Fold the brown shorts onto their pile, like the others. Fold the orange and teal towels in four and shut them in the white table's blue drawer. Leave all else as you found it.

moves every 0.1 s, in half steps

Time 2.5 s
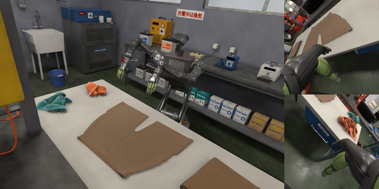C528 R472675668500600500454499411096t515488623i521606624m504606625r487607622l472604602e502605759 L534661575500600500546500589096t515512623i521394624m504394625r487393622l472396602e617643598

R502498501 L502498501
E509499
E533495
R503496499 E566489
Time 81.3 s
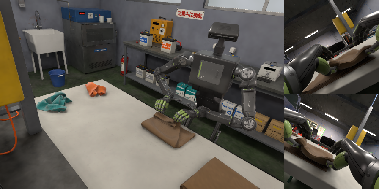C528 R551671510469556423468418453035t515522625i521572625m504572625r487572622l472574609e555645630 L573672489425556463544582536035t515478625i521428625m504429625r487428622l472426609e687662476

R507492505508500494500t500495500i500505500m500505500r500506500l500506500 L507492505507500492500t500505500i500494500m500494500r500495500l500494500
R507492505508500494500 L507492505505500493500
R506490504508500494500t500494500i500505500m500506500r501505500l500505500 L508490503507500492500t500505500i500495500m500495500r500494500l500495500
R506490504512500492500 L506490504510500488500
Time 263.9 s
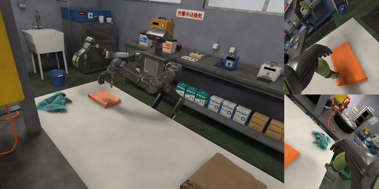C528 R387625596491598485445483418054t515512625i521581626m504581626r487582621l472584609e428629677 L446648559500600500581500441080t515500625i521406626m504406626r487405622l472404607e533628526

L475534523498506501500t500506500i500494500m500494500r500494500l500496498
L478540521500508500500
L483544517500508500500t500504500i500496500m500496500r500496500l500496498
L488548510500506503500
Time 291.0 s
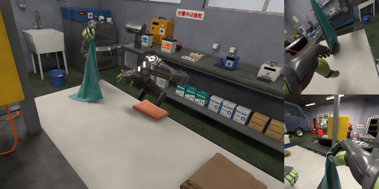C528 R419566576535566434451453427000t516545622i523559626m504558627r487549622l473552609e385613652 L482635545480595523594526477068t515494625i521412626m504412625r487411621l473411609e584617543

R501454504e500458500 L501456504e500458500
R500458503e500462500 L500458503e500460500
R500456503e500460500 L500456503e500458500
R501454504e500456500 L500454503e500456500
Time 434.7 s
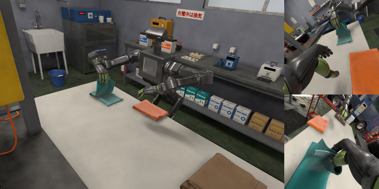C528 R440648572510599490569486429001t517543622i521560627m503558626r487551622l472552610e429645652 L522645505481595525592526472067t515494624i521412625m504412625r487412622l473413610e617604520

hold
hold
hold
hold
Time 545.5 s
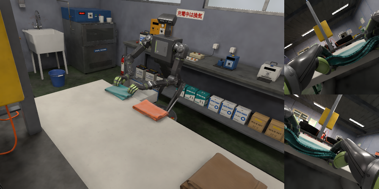C528 R460677619464559428457420457011t516532624i521558625m504559625r488556622l472557609e479652739 L489679592429559461542579544020t516473625i520440625m504437624r487441621l472439609e595674663

R499484498 L497486497m500501500l500501500
R501490502t500507498i500497499 L499484498
R501492502t500508498i500496499 L499486498t500490498i500501499
R501494502t500509498i500495499m500499500 L501494502t500494499i500503499m500502500l500501500
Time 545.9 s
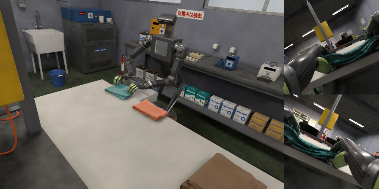C528 R460676619464559428458420457010t515533624i521558625m504560625r488556622l472557609e479652739 L488677592429558461542580543012t516466623i520440625m504438625r487442622l472440609e595674663

R501494502t501510497m500498499 Lt500493498r500501500
Rt501511497i499494498m500497499r500498500l501499500 Lt500493498i500504499
R501496502t501513496i499493498 Lt500491497i500505498m500502499r500502500l500501500
Rt501514496i499492498m500497499 Lt500491497i500506498m500503499
Rt501515495i500491497m500496498l500499500 Lt500490497
Rt501516495r500498499 Lt500489496i500506498
Rt502518494i499490496m501495498l500499500 Lt500488496i500507498m500503499
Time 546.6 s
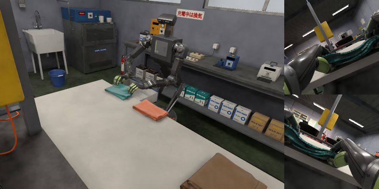C528 R460676619464558427458420457008t515535624i521558625m504559624r488554622l473555609e479652739 L488677592429558461542580543009t516464623i521441624m504439625r487443622l472442609e595674663

Lt501487496i500508498
Rt502519493i499489496 Lt501486495m500504499
Rm500494498 Lt501484494i500509497r500501499l500501500
Lt501483494i499510497m500505499r500502499
R501496502i499488496 L501494502l500501500
R501488502502500499500t502520493r500498500l500499500 L501488502502500499500t501482494m500505498l500501500
R500480500505500496500 L501482502505500496500t501482493i500511496m500506498r500502500l500502500
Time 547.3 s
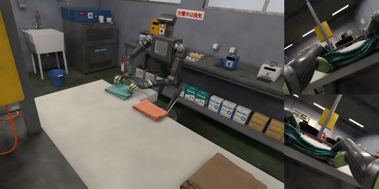C528 R460675619464559428457421457008t515535624i521557625m504558625r487554622l473555609e478652739 L488676592429559461542580544008t516463623i520442625m504440625r487444622l472443609e594674664

R500472503506500495500 L500474503506500495500r500503500
R501468504506500495500t502521492m500494498r500498499l500499500 L500470503506500495500t501482493
R500464503508500494500i500487495 L501468504506500492500e478494511
R500462503509500492500 L501468504508500491500t501481493e481494502
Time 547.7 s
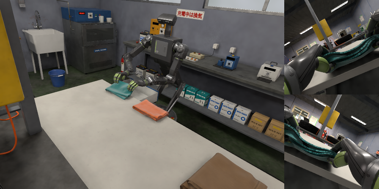C528 R460669620466564431454425453008t515535624i521557625m504558625r487553622l472553609e475648740 L488671592432564464546575547007t516463624i521442625m503441625r487445622l472445609e590673667

R501462504509500492500m501494498 L501466504509500492500i499512496e483494495
R502462506508498491500 L501466504509500492500e485494491
R501458507510500490500 L501464507510500490500m501506498l500501500e484494487
R500456510512500490500r500498500 L502464512511500488500e486492483
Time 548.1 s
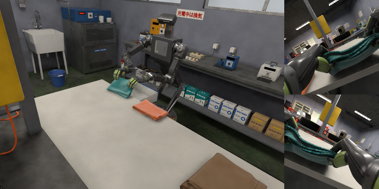C528 R460661621471571436449432448008t516534624i522557625m504558625r487553622l472553609e470641740 L488664593437571469551568553007t516464624i521442625m504441625r487445622l472445609e586672666

R503456513512500490500 L503464513512500490500r501502499e489492478
R503460513511500488500t502523491i499487495m500493497 L504468515511500488500m500506498e491492474
R504472515513500487500t502522492i499488496m500494498 L504476515511500488500e491492476
R505482519513500487500 L505484519514500489500t501480492e493492482
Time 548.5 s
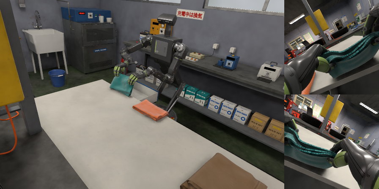C528 R460654624478579443443442442008t516534624i522556625m504557625r487552622l472553609e465634740 L489658597443579476556559558007t516464624i521443625m504441625r488446622l472446609e585670661

R509490524512500490500i498488496l500499500 L507492525513500487500e500496482
R510496528512500490500i498488496m500494498 L510500528511500488500e508498481
R511502530511498488500t502524491r500498499 L511504527511500488500e514498479
R509504524511500488500i499488495l500499500 L509506524511500491500r500502500e512496477
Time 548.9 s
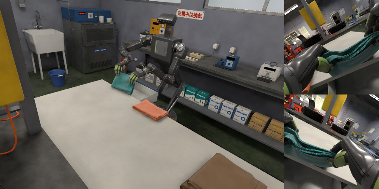C528 R462653630485585450439452437008t515533625i521555626m504556625r487551622l472552609e462630743 L491659602451585483561548563007t516464624i520443625m504442625r488446622l472446609e586669657

R504508517509500492500m501494497 L505510516509500492500e510498481
R503512510505500496500i500488495 L502514512506502495500e511498486
R502520509503500497500 L500520510505502496500i500511496m501506498e519500482
R500526510503500497500m500494498 L502526509503500497500e524500478
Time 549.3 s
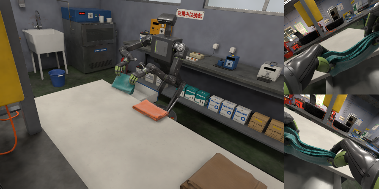C528 R463657633489588454437458435007t515533625i522555625m504556625r487551622l472552609e462629745 L491662606454588488563542565007t516464624i521443625m504442625r488446622l472446609e589669654

R502532509505500496500 L502532506503500497500e526500479
R502534506 L501536504503500497500t501479492i499511496r500502499e524498478
R501536504503500497500 L501536504503500497500e524496478
R500536503 L501534502503500497500l500501500e521494478
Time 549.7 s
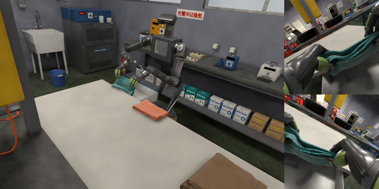C528 R463665635491590456436461434007t515533625i522555625m504556625r487551622l472552609e463632746 L491671607456589490564539566007t516464624i521443625m504442625r487447622l472446609e595669649

R501530502502500499500 L501528502e516496482
R503522503 L501520502502500499500e511498488
R503508503 L501508502
R503500500
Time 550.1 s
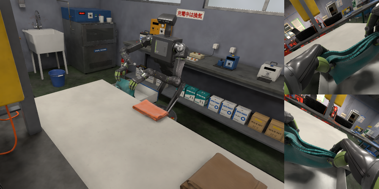C528 R463670635491590457436462433007t515533625i522555625m504556625r487551622l472552609e464634746 L491676607457590491564537567007t516464624i521443625m504442625r487447622l472447609e597668646

hold
hold
hold
hold
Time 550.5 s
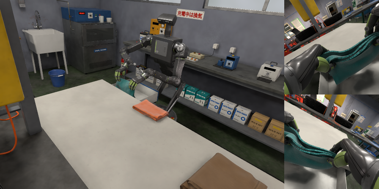C528 R463670635491590457436462433007t515533625i522555625m504556625r487551622l472552609e464634746 L491676607457590491564537567007t516464624i521443625m504442625r487447622l472447609e597668646

R501496502
hold
R501496502
hold
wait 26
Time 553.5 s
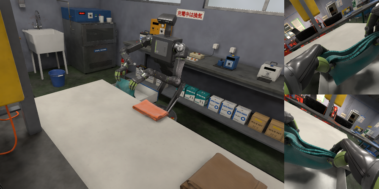C528 R463670635491590457436462433007t515533625i522555625m504556625r487551622l472552609e464634746 L491675607457590491564537567007t516464624i521443625m504442625r487447622l472447609e597668647

R500502500 L500504500498500501500
R497508497498500501500 L497510497497500503500
R496516495495500504500 L495514497495500504500e504500499
R496520495494500505500 L495518497495500504500e509498495
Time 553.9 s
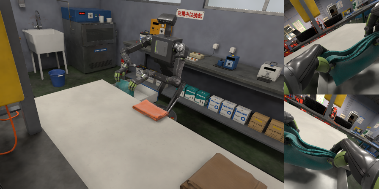C528 R462673634490589455436460434007t515533625i522555625m504556625r487551622l472552609e465636746 L490678606455589489564541566007t516464624i521443625m504442625r487447622l472447609e598669647

R496522495494500505500 L496522495494500505500e510500497
R496524498494500505500 L496524495492500506500e510502500
R497524500494500505500 L497526497492500506500
R500526500494500505500 L500528500495500507500
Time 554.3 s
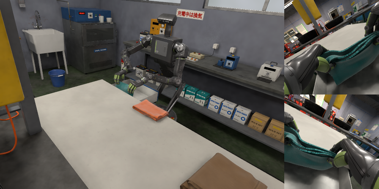C528 R460678633487586451438454436007t515533625i522555625m504556625r487551622l472552609e467640747 L489684605452586484562547563007t516464624i521443625m504442625r487447622l472447609e600669647

R504528502494500505500e513518503 L503528503495500507500
R504528505494500505500 L503528503494500505500
R505524503495500504500 L501526502495500504500i499512496
R507520505495500504500 L504518502497500503500
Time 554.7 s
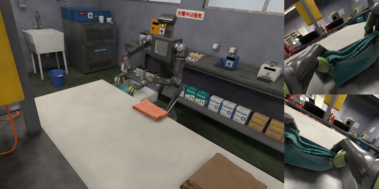C528 R461685633484584448440450438007t515533625i522555625m504556625r487551622l472552609e470644748 L489690605448584481560551562007t516464624i520443625m504442625r487447622l472447609e601671651

R510514510 L509512508t501479492
R515508516 L515506516498500501500m500507497
R520504522 L520504522
R523504525 L525504524
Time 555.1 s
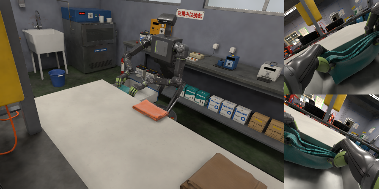C528 R465687637483583447440449438007t515533625i522556625m504556625r487551622l472552609e472647751 L492692609448583480560552561007t516464624i520443626m504442625r487447622l472447609e604672655

R522506524502500499500 L523504522502500499500
R519508520 L521504519
R521510519503500497500e499500511 L518506519503500497500
R521508519503500497500 L517506517503500497500r500502500
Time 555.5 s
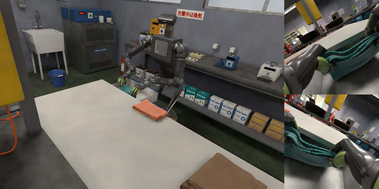C528 R469689641484584448439451438007t515533625i522555625m504556625r487551622l472552609e473648754 L497694613449584482560550562007t516464624i520443626m504442625r487447622l472447609e609674658

R518508519503500497500 L517508517503500497500t502478492
R517512517503500497500 L515508516503500497500
R515514516503500497500 L514510514503500497500
R514516514503500497500 L513512513503500497500i500513495l500501500
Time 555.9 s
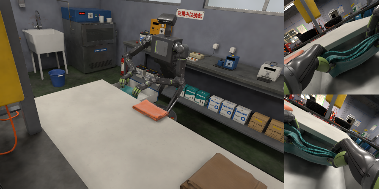C528 R472693645486586450438453437007t515533625i522555625m504556625r487551622l472552609e473649757 L500696616451585484561547563007t516464624i520443626m504442625r487447623l472447609e612674660

R513516513505500496500 L513514513505500496500
R512516511 L510514510503500495500
R509514508503500497500 L508512506
R508510506 L507508505502500499500
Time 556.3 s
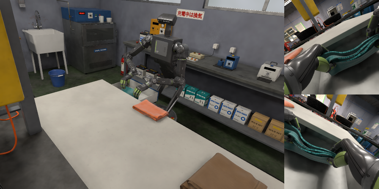C528 R474696647488587453437456436007t515533625i522555625m504556625r487551622l472552609e475651758 L502700618453587485563544564007t516464624i521443626m504442625r487447623l472447609e613675662

R505504503 L503504503
L501500502
hold
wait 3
R503502503502500499500 L505502503502500499500
